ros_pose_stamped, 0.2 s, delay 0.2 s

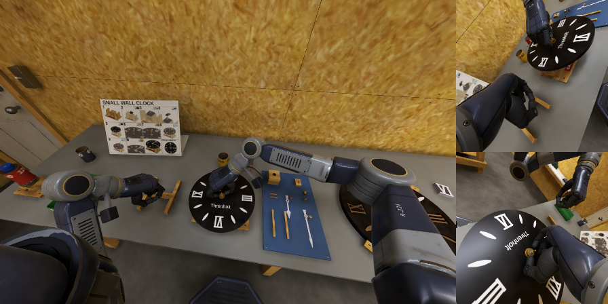R 405 82 107, -1 2 -100, -42 91 2, 10, tips 18 29 106, 18 65 108, 6 44 71, -10 42 63, -22 40 58. L 331 303 144, 0 0 -100, -82 57 0, 0, tips 17 -40 106, 20 -51 108, 6 -44 68, -10 -41 60, -22 -40 55. Base. Camera 114 13 635, 70 10 -70, 15 -99 0
right_pose: {position: {x: 0.4051, y: 0.0822, z: 0.1070}, orientation: {x: 0.217, y: -0.976, z: -0.011, w: 0.002}}
right_gripper: {position: 0.0102}
right_thumb: {thumb_x: 0.0176, thumb_y: 0.0294, thumb_z: 0.1060}
right_index: {index_x: 0.0176, index_y: 0.0651, index_z: 0.1081}
right_middle: {middle_x: 0.0064, middle_y: 0.0440, middle_z: 0.0714}
right_ring: {ring_x: -0.0098, ring_y: 0.0415, ring_z: 0.0634}
right_little: {little_x: -0.0218, little_y: 0.0403, little_z: 0.0575}
left_pose: {position: {x: 0.3312, y: 0.3030, z: 0.1437}, orientation: {x: 0.465, y: -0.885, z: 0.002, w: 0.000}}
left_gripper: {position: 0.0000}
left_thumb: {thumb_x: 0.0173, thumb_y: -0.0400, thumb_z: 0.1062}
left_index: {index_x: 0.0197, index_y: -0.0509, index_z: 0.1083}
left_middle: {middle_x: 0.0064, middle_y: -0.0439, middle_z: 0.0679}
left_ring: {ring_x: -0.0101, ring_y: -0.0415, ring_z: 0.0601}
left_little: {little_x: -0.0218, little_y: -0.0401, little_z: 0.0546}
base: {forward: 0.0000, left: 0.0000, turn_left: 0.000}

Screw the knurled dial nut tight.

right_pose: {position: {x: 0.4044, y: 0.0808, z: 0.1064}, orientation: {x: 0.217, y: -0.976, z: -0.010, w: 0.002}}
right_gripper: {position: 0.0117}
right_thumb: {thumb_x: 0.0176, thumb_y: 0.0275, thumb_z: 0.1068}
right_index: {index_x: 0.0176, index_y: 0.0655, index_z: 0.1083}
right_middle: {middle_x: 0.0064, middle_y: 0.0439, middle_z: 0.0736}
right_ring: {ring_x: -0.0098, ring_y: 0.0400, ring_z: 0.0656}
right_little: {little_x: -0.0208, little_y: 0.0396, little_z: 0.0594}
left_pose: {position: {x: 0.3309, y: 0.3030, z: 0.1438}, orientation: {x: 0.465, y: -0.885, z: 0.002, w: 0.000}}
left_gripper: {position: 0.0005}
left_thumb: {thumb_x: 0.0203, thumb_y: -0.0581, thumb_z: 0.0941}
left_index: {index_x: 0.0229, index_y: -0.0337, index_z: 0.0952}
left_middle: {middle_x: 0.0064, middle_y: -0.0439, middle_z: 0.0659}
left_ring: {ring_x: -0.0101, ring_y: -0.0424, ring_z: 0.0582}
left_little: {little_x: -0.0208, little_y: -0.0411, little_z: 0.0526}
base: {forward: 0.0001, left: 0.0001, turn_left: 0.000}
